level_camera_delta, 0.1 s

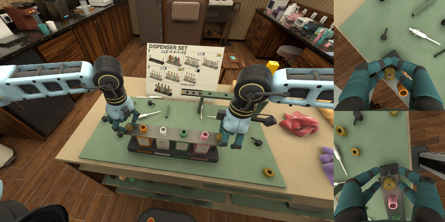R 208 391 227, 8 100 -3, -29 -1 -96, 38, tips 19 -27 131, 19 27 131, -19 28 131, -19 -28 131. L -157 393 290, -7 100 6, 70 0 71, 0, tips 19 8 126, 19 -2 124, -19 -17 130, -19 18 130. Base. Camera 545, 0 75 67, 100 0 0

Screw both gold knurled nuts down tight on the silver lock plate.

R500500500500500500501t500500500i500500500m500500500r500500500 L504500501500525499500t500487493i500518487m500536478r500463477 B500500500
